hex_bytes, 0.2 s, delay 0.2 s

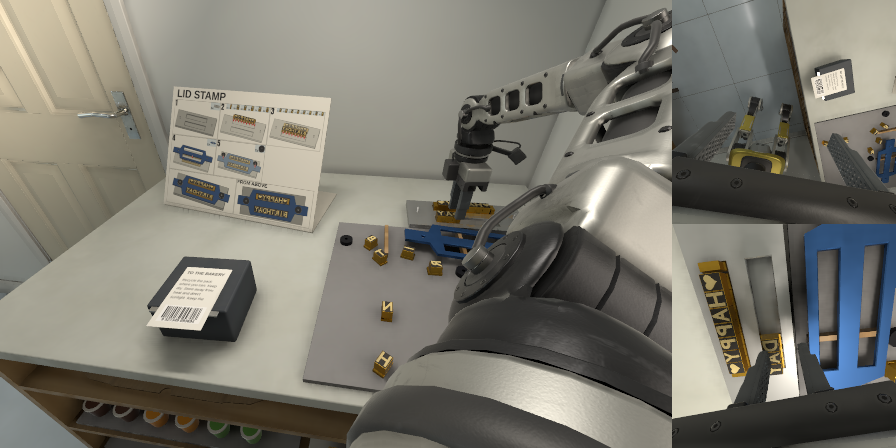R 272 360 569, 1 100 -1, -1 -1 -100, 33. L -271 3 155, 0 100 0, 58 0 82, 110. Base. Head -55 35. Camera 1279, 0 58 82, 100 0 0

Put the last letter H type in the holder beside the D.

6209AB80074086A408B25800800800800800800000800800800800800
